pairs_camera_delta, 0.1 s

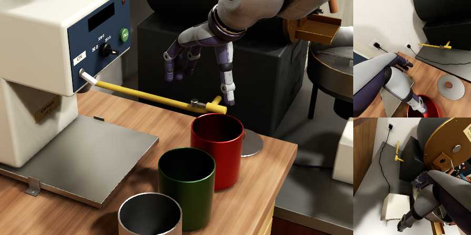R 486 -79 1338, -1 83 55, -64 -43 64, 106, tips 16 -12 136, 28 115 137, 6 116 138, -18 116 134. L 53 -61 1078, 0 84 54, 63 42 -65, 106, tips 17 12 136, 28 -115 137, 5 -116 138, -18 -116 134. Camera 959, 1 -83 -55

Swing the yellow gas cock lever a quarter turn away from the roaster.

R: position x=+0 y=+0 z=+0 | L: position x=+18 y=-9 z=+40 rotation rx=-1.4 ry=+2.1 rz=-0.5
